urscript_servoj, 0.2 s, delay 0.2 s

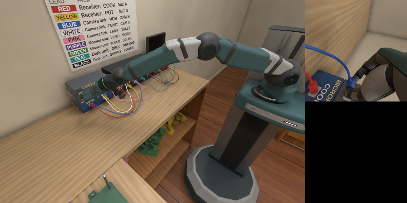R joints 50 66 51 1 -67, 594 -667 117, -3 -82 -57, 100 -4 -1, 6, tips 15 33 125, 16 63 125, 7 44 63. Torso joints 650. Base. Camera 801 -35 540, -58 -53 -62, -67 74 0
servoj([0.8655, 1.1545, 0.8843, 0.0115, -1.1779])
rq_move(240)
set_thumb([0.015, 0.033, 0.125])
set_index([0.016, 0.063, 0.125])
set_middle([0.007, 0.044, 0.063])
set_torso([0.650])
set_base([0.000, 0.000, 0.0000])

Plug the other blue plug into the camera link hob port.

servoj([0.8672, 1.1657, 0.8634, 0.0228, -1.1663])
rq_move(255)
set_thumb([0.016, 0.046, 0.121])
set_index([0.017, 0.050, 0.122])
set_base([0.000, 0.000, -0.0002])
